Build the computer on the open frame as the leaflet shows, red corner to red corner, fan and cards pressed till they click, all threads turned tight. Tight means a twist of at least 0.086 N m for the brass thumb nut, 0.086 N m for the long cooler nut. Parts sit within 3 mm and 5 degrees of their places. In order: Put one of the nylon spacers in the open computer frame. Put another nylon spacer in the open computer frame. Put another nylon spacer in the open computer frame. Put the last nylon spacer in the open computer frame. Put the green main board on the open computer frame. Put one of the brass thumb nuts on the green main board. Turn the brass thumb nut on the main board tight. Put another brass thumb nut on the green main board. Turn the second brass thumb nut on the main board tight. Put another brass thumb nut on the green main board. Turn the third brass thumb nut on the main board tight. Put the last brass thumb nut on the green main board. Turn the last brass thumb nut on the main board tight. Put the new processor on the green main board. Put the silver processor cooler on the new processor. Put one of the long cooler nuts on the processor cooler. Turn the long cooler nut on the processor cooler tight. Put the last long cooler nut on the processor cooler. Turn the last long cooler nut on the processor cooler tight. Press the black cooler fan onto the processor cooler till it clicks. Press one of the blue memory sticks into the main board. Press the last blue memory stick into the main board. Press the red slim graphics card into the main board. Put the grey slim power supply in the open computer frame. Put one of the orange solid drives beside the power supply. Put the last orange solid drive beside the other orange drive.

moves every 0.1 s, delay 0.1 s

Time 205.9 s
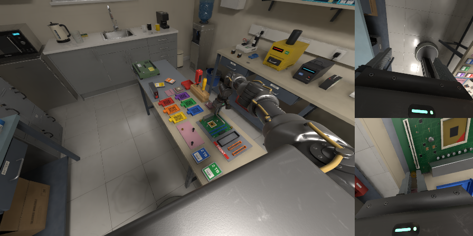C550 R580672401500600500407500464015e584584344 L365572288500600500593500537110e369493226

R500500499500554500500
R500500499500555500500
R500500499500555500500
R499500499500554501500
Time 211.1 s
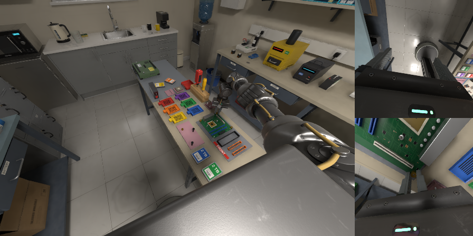C550 R580672401500600500406500533015e584586344 L365572288500600500593500537110e369493226

R500500499500546500500
R499500500500529500500
R499500500500510500500
hold
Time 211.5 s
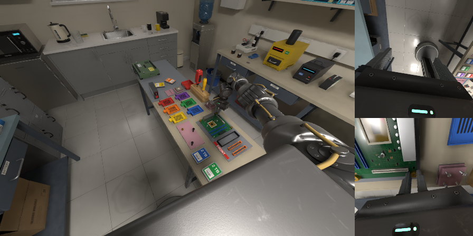C550 R580672401500600500442500581015e584586344 L365572288500600500593500537110e369493226

hold
R499500500500480501510
R500500500500459501506
R500500499500451500500
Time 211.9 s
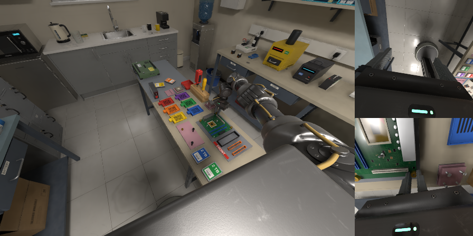C550 R580672401500600500434500575015e584586344 L365572288500600500593500537110e369493226

R500499500500451500500
R500499500500451500500
R500499500500451500500
R501500499500450500500
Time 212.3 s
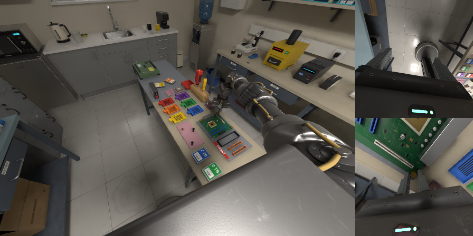C550 R580672401500600500401500513021e584585344 L365572288500600500593500537110e369493226

R500500500500454500500
R500500500500471500500
hold
hold
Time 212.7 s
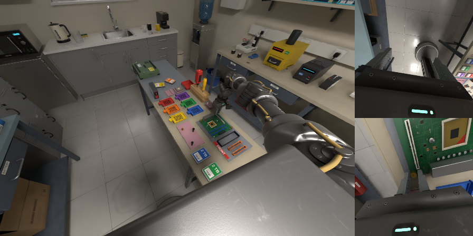C550 R580672401500600500412500453021e584584345 L365572288500600500593500537110e369493226

R500500500500500500489
hold
hold
hold
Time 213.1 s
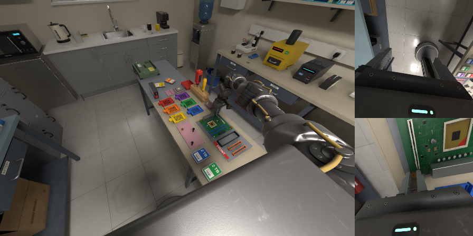C550 R580672401500600500413500451014e584584345 L365572288500600500593500537110e369493226

R500499500500504500495
R500499500500521500500
R500499500500539500500
R500499500500547500500
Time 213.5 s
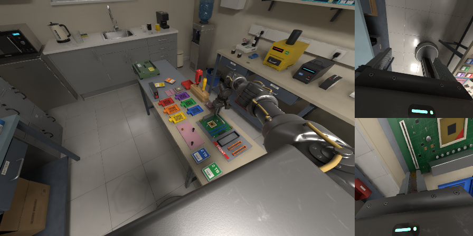C550 R580672401500600500404500471014e584584344 L365572288500600500593500537110e369493226

R500499500500549500500
R500499500500550500500
R500499500500550500500
R500499500500549500500
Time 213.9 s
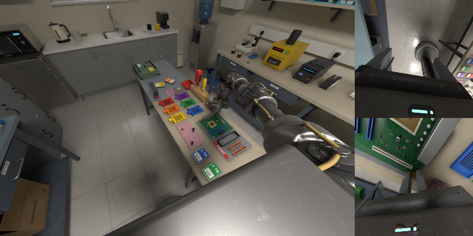C550 R580672401500600500409500542014e584585344 L365572288500600500593500537110e369493226

R500499500500545500500
R500499500501529500500
R500499500501511500500
R500499500500502500500
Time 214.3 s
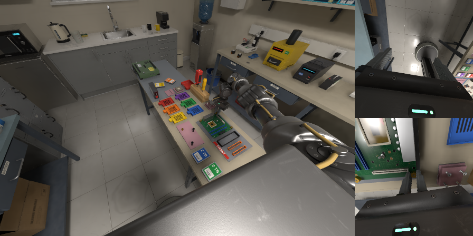C550 R580672401500600500443500582014e585587343 L365572288500600500593500537110e369493226

hold
hold
hold
hold
R500499500500480500510
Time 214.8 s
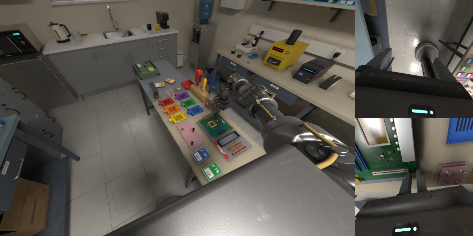C550 R580672401500600500443500582014e585587343 L365572288500600500593500537110e369493226

R500499500500459500506
R500499500500451500500
R500500500500451500500
R500500500500450500500
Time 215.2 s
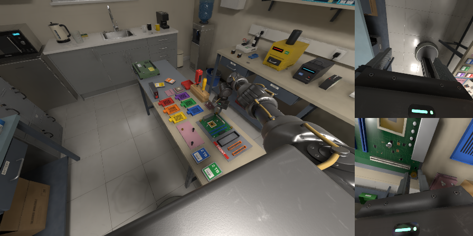C550 R580672401500600500412500547020e584586344 L365572288500600500593500537110e369493226

R500500500500450500500
R501500499500451500500
R501500499500454500500
R500500500500471500500
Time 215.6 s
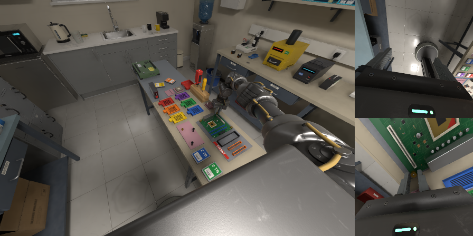C550 R580672401500600500403500476020e584584344 L365572288500600500593500537110e369493226

R499500500500489500500
hold
R500500500500500500490
hold
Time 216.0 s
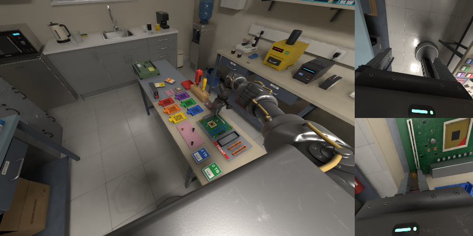C550 R580672401500600500412500452020e584584344 L365572288500600500593500537110e369493226

hold
hold
R500499500500504500500
R500499500500521500494
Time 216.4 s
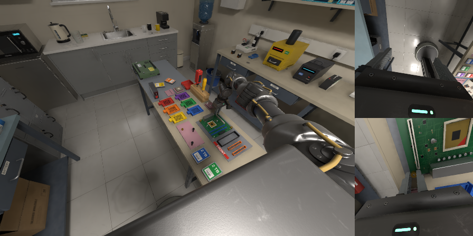C550 R580672401500600500412500452015e583584345 L365572288500600500593500537110e369493226

R500499500500539500504
R500499500500547500500
R500499500500547500500
R500499500500498500500
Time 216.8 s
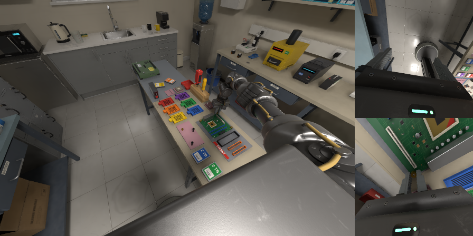C550 R580672401500600500400500497015e583585344 L365572288500600500593500537110e369493226

hold
hold
hold
hold
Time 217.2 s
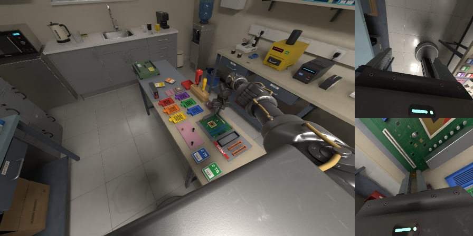C550 R580672401500600500400500495015e583585344 L365572288500600500593500537110e369493226

R500500499500522500500
R500500499500541500500
R500500500500531500500
R500500500500511500500
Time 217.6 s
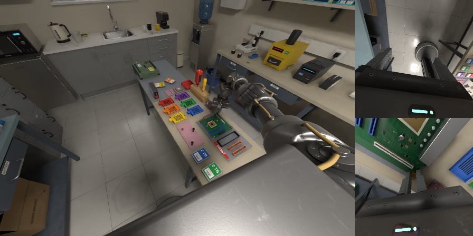C550 R580672401500600500405500530014e584585344 L365572288500600500593500537110e369493226

hold
hold
R500500500500523500504
R500500500500541500500
